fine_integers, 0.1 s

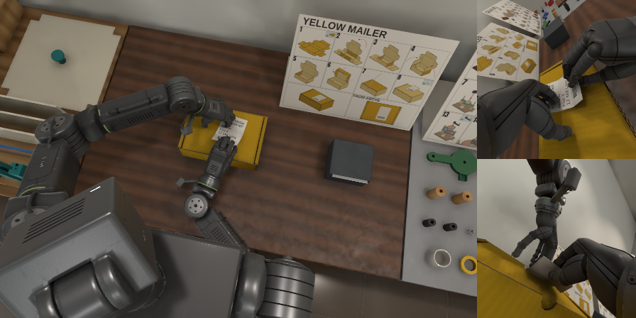R 425 -23 882, 85 -14 -50, 48 -16 86, 0, tips 12 34 104, 16 43 105, 4 45 105, -10 42 101, -24 41 92. L 474 12 869, -3 11 -99, -32 94 12, 49, tips 13 -8 104, 17 -68 105, 4 -71 105, -10 -71 102, -23 -73 92. Base. Camera 104 -131 1830, 28 6 -96, 20 -98 0
42526,-2255,88169,17536,13713,8642,0,1225,3416,10422,1650,4300,10506,435,4484,10498,-1043,4203,10089,-2352,4126,9208,47424,1174,86913,5123,-30782,-1785,4887,1259,-787,10433,1746,-6781,10491,353,-7087,10504,-1018,-7095,10232,-2297,-7266,9160,0,0,0

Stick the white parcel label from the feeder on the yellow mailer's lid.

42502,-2229,88244,17532,13714,8641,0,1233,3375,10399,1556,4369,10494,435,4559,10498,-1043,4458,10089,-2350,4379,9207,47359,1412,86190,5141,-30733,-2112,5178,1296,-753,10360,1746,-7475,10593,358,-7116,10506,-1015,-7107,10233,-2264,-7273,9126,-3,1,0
